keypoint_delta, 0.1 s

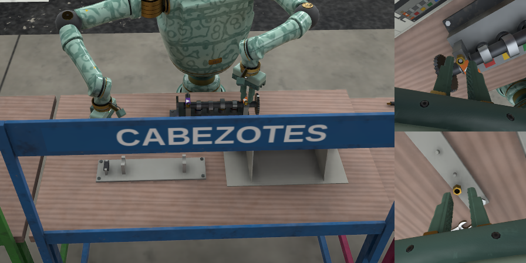R -318 1311 1325, 0 100 2, -35 1 -94, 23. L 190 1195 1382, 0 100 0, -77 0 63, 20. Base. Camera 1359, 1 70 71, 100 -1 0

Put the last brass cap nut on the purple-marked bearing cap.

R500516506494499501506499497 L500500500 B500500500
